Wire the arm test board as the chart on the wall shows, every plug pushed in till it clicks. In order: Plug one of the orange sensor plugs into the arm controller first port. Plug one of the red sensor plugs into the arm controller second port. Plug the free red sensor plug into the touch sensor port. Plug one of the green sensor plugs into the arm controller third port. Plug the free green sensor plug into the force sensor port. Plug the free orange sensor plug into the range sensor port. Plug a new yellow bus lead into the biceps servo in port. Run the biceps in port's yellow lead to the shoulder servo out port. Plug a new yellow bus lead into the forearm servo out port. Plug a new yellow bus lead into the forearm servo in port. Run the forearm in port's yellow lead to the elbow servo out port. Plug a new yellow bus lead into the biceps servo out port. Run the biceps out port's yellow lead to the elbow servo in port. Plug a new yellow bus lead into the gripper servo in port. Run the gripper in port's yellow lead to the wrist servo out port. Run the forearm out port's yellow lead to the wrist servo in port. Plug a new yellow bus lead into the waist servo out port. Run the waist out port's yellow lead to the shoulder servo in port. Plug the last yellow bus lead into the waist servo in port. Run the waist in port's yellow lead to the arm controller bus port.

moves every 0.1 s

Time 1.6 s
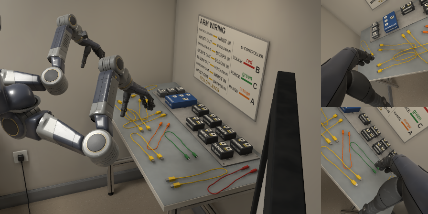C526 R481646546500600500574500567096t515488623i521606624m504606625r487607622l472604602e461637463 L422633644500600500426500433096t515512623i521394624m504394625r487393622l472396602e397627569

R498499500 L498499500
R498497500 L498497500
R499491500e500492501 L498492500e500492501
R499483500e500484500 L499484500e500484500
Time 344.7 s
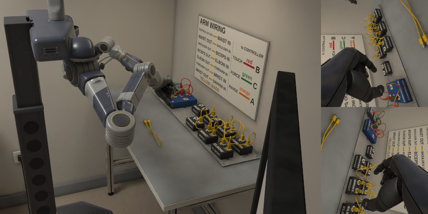C526 R515652583555584499503500600041t515509625i515586626m506543574r490540566l479539559e477632485 L479653662555572543438500579020t515477624i515429626m506456574r490459566l479461560e378657688

R479517537504527525500t499495499 L490487539508514490500
R478520537506526525500t500498499 L491490533506512490500
R477522536508525524500t499500499 L493491526505511491500
R478523536511525523500e505526538 L495493518505509492500
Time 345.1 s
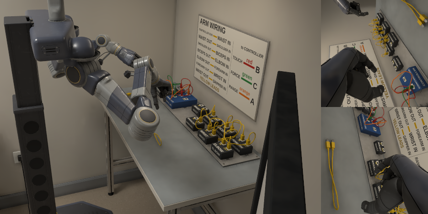C526 R505662599518598492542500591047t515504623i515589625m506543574r490540566l479539559e492639506 L477648677572558537454501589020t515477624i515429626m506456574r490459566l479461560e364655685

R478525536513525521500e495530531 L497496511504507494500
R477527535514524519500t501500500 L498499504502504497500
R476529534516524518500
R476531533518524516500
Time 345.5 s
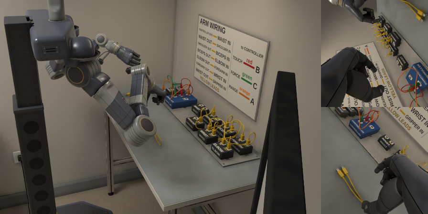C526 R494674616488598513573500569047t515505623i515589624m506543574r490540566l479539559e485655519 L476647680578553534460500592020t515477624i515429626m506456574r490459566l479461560e362656682

R477533532518523514500e455542512
R478533529517521511500e450537509
R480533526516518508500e447531506
R483533522513513506500e453522505
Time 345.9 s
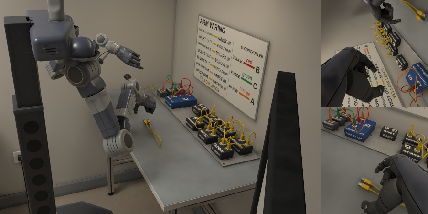C526 R484689631480588543590500543047t515505623i515589624m506543574r490540566l479539559e464671523 L476647680578553534460500592020t515477624i515429626m506456574r490459566l479461560e363656682

R487531516508508503500e465514504
R492528510504504501500e480507502 L500499499
R496522505
R498512501
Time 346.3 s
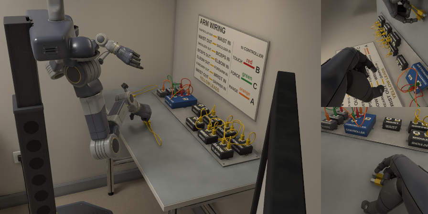C526 R480701637480584551593500536047t515505623i515589624m506543574r490540566l479539559e454675525 L476647680578553534460500592020t515477624i515429626m506456574r490459566l479461560e363656683

hold
hold
hold
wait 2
R501500498 L500499498
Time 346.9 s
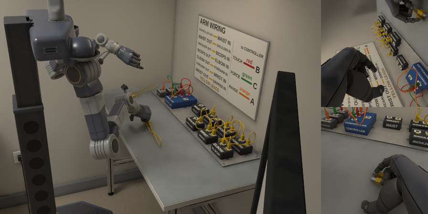C526 R480702637481584551593500536047t515505623i515589624m506543574r490540566l479539559e454676525 L476647680578553534460500592020t515477624i515429626m506456574r490459566l479461560e363656683

hold
hold
R496496502494500503500
R492495505488500506500e516500527
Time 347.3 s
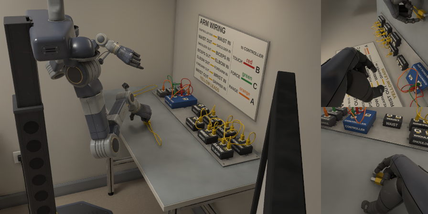C526 R479701637477586546593506535047t515505623i515589624m506543574r490540566l479539559e454676527 L476647680578553534460500592020t515477624i515429626m506456574r490459566l479461560e363656683

R491500504491499505500e518497519 L499500499
R497506501497500502500
R498509497
R497508496
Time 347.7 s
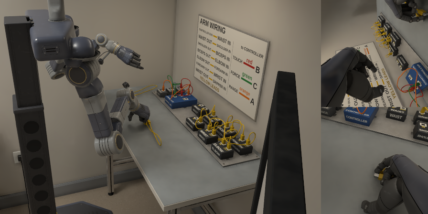C526 R478704638475588541593511535047t515505623i515589624m506543574r490540566l479539559e457676531 L476647680578553534460500592020t515477624i515429626m506456574r490459566l479461560e363656683

R496506493
R494503490
R492500488
R490499487
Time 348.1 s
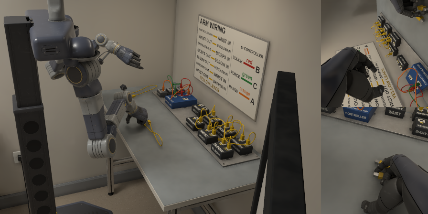C526 R475705634475588541593510535047t515505623i515589624m506543574r490540566l479539559e450677528 L476647680578553534460500592020t515477624i515429626m506456574r490459566l479461560e363656683

R490499488
R491500490
R494495493
R499488497500499500500
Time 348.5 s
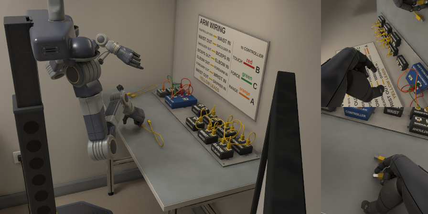C526 R472703630475588541593510535047t515505623i515589624m506543574r490540566l479539559e452676523 L476647680578553534460500592020t515477624i515429626m506456574r490459566l479461560e363656683

R508486497505493497500
R515487495511487495500
R513492493510490496500
R505497495
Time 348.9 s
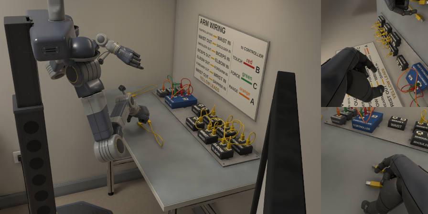C526 R477699629474584547588500548047t515505623i515589624m506543574r490540566l479539559e460671515 L476647680578553534460500592020t515477624i515429626m506456574r490459566l479461560e363656683

R500499499501499500500
hold
hold
R509503494500496500500t500500499i500498497
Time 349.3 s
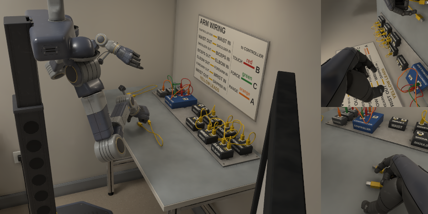C526 R477699629473584547587501549047t516505623i515589624m506543574r490540566l479539559e460670514 L476647680578553534460500592020t515477624i515429626m506456574r490459566l479461560e363656683

R517506488500491500500t500505494i500489484
R520508487501489500500t500511485i500489484
R518508489501490500500t500511485i501491488
R511504493t501509489i501498496
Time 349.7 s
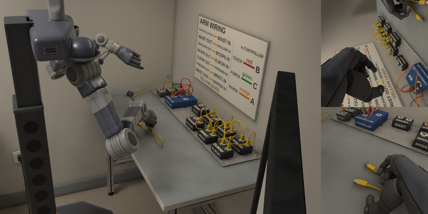C526 R485703624467584543579500561029t516516609i516576608m506543574r490540566l479539559e472661507 L476647680578553534460500592020t515477624i515429626m506456574r490459566l479461560e363656683

Rt500503496i500497499
Rt500502499i500499500
Rt500503499i500497499m500500499r500500499
Rt500501500i500499500m500501500r500500499
Rm500500501r499500500
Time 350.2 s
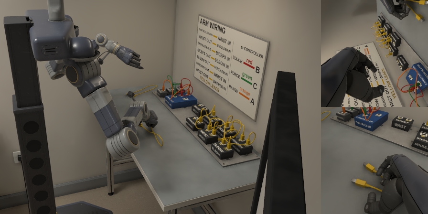C526 R485703624467584543579500561024t516520606i516574607m506544574r490540566l479539559e473660507 L476647680578553534460500592020t515477624i515429626m506456574r490459566l479461560e363656683

R500503500t501503500i501495500m500500501r500500501l500500501
R500511501
R499515503i501495500
R497514504t500504500i500495500
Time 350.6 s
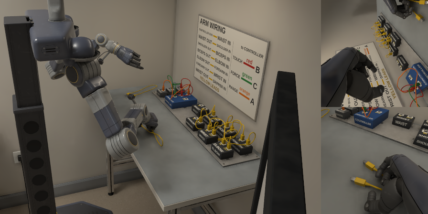C526 R485707625467584543579500561019t517523606i517569607m506544575r490540567l479539560e472661508 L476647680578553534460500592020t515477624i515429626m506456574r490459566l479461560e363656683

R494510506500499500500t500503500i500495500
R491506510t500503500i500495500r500500499
R490502512t501503500i501495500
R489501512t501503500i501495500
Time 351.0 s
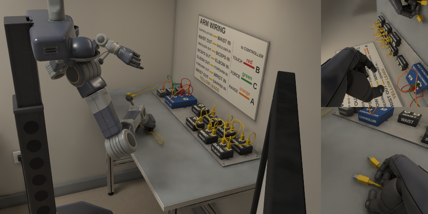C526 R482710629466584543579500562012t517526606i518563608m506544575r490540566l479539560e470664512 L476647680578553534460500592020t515477624i515429626m506456574r490459566l479461560e363656683

R491501509t501503500i501495500
Rt500504500i500495500
Rt500504500i500495500
Rt499504500i500495500
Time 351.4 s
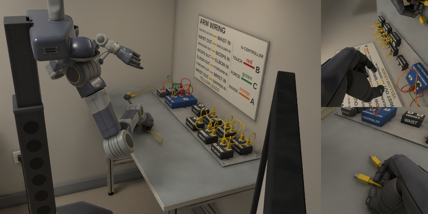C526 R480710631467584543579500562005t518531606i518557608m506544575r490540566l479539560e469666514 L476647680578553534460500592020t515477624i515429626m506456574r490459566l479461560e363656683

Rt500504500i501495500
Rt500504500i501495500
Rt500504500i500495499
Rt500504500i500495499
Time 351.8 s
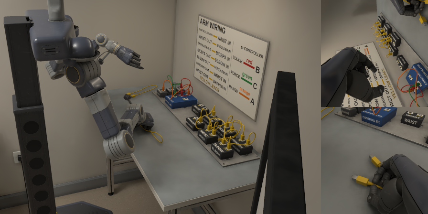C526 R480710631467584543579500562000t517535607i519552608m506544575r490540566l479539560e469666514 L476647680578553534460500592020t515477624i515429626m506456574r490459566l479461560e363656683

Rt500504500i501495499
hold
Rt501503498i501497498
Rt501509495i501492494m500500497r500500498l500500498
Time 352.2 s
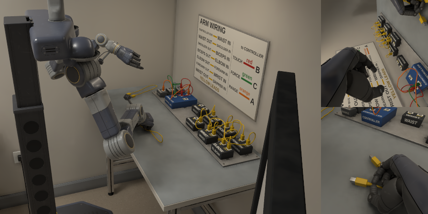C526 R480710631467584543579500562000t517536608i520551609m506544575r490540566l479539560e469666514 L476647680578553534460500592020t515477624i515429626m506456574r490459566l479461560e363656683

Rt502514491i502488490r500500497
Rt502516491i502486489m500500497l501500497
Rm500500497r500500497
Rm500500497
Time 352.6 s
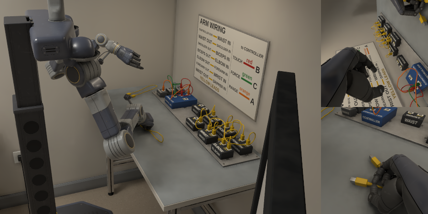C526 R480710632466584543579500562000t517537607i520550608m506544571r490540563l479539557e469666514 L476647680578553534460500592020t515477624i515429626m506456574r490459566l479461560e363656683

Rt502511493i502491492m500500498l500500499
Rt501500498i500505497m500500502r500500501l500500501
Rt500488500i498517500m500499504r500500502l500500502
Rt499484499i497520500r500501503
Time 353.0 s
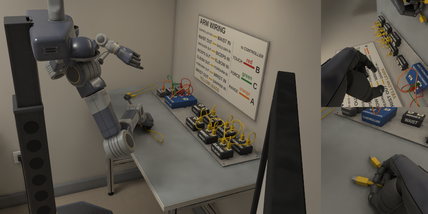C526 R480710631466584543579500562000t517536606i519556606m506543571r490540563l479539557e469666514 L476647680578553534460500592020t515477624i515429626m506456574r490459566l479461560e363656683

R500496500t499483501i497520501m500500502r500500503l500500502
R500491500i498510500m500501502r500500503l500500502
R506485491
R515482476t500499500
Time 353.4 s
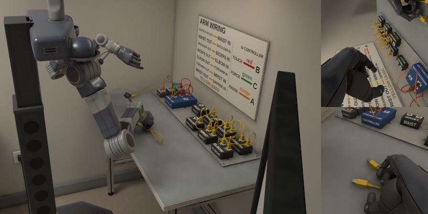C526 R481706630466584543579500562025t517519607i516575608m506544574r490540566l479539560e470665513 L476647680578553534460500592020t515477624i515429626m506456574r490459566l479461560e363656683

R514485475e512480477
R506493487e507489489
R500498498500500500500r500500499e503497498
hold
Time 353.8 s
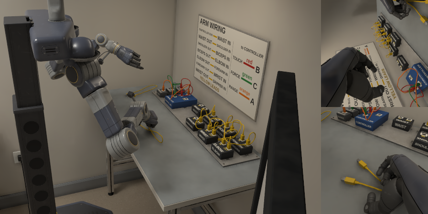C526 R485703624466584543579500561025t517519606i516575608m506544575r490540566l479539560e473660507 L476647680578553534460500592020t515477624i515429626m506456574r490459566l479461560e363656683

hold
R495499505500499500500
R488497513500496500500
R484498518500494500500
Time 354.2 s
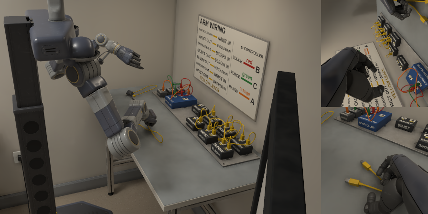C526 R482702627465584542577500564025t517519606i516575608m506544575r490540566l479539560e474661510 L476647680578553534460500592020t515477624i515429626m506456574r490459566l479461560e363656683

R483501519500493500500
R487502514501495500500
hold
hold
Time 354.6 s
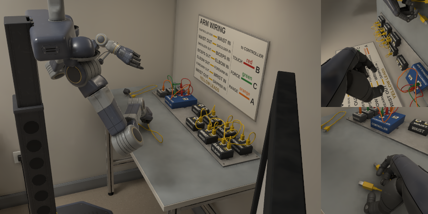C526 R477703633462584540573500569025t517519606i516575608m506544575r490540566l479539560e476662515 L476647680578553534460500592020t515477624i515429626m506456574r490459566l479461560e363656683

hold
R499501500i500499500
R496506504t501504500i501495500
R494511507t500504500
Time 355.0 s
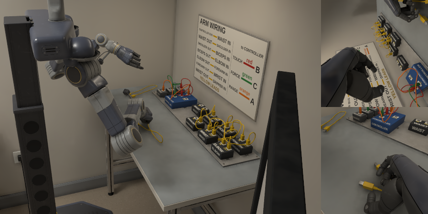C526 R477704634462584540573500569024t517520606i516573608m506544575r490540566l479539560e475663516 L476647680578553534460500592020t515477624i515429626m506456574r490459566l479461560e363656683

R495513505499501499500t500504500i500495500
R497513503i500495500
R499510501t500503500i500495500
R499506499i501495500
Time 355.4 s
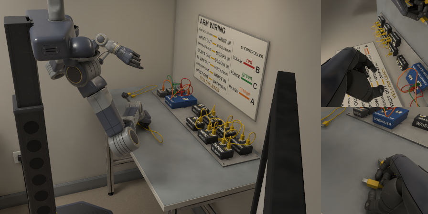C526 R476709636463584539573500568016t517524607i517567608m506544575r490540566l479539560e473665518 L476647680578553534460500592020t515477624i515429626m506456574r490459566l479461560e363656683

Rt501503500i501495500
R500500499t501503500i501495500
Rt500504500i500495500
Rt500504500i500495500
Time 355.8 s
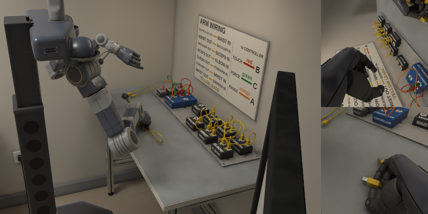C526 R476710636463584540573500568009t517528607i518561608m506544575r490540566l479539560e472665518 L476647680578553534460500592020t515477624i515429626m506456574r490459566l479461560e363656683

Rt500504500i500495500
Rt500504500i500495500
Rt500504500i501495500
Rt501502498i501497498m500500499
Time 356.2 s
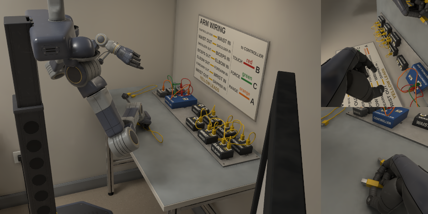C526 R476710636463584540573500568003t517532607i518557609m506544575r490540566l479539560e472665518 L476647680578553534460500592020t515477624i515429626m506456574r490459566l479461560e363656683

R499499499t501508496i502491495m500500497r500500498l500500498
R499494499t502513493i503487492r500500497
R500488499499500499500t501514493i502486491m500500497l501500497e506497501
R501484498496500496500m500500497r500500497e508497505
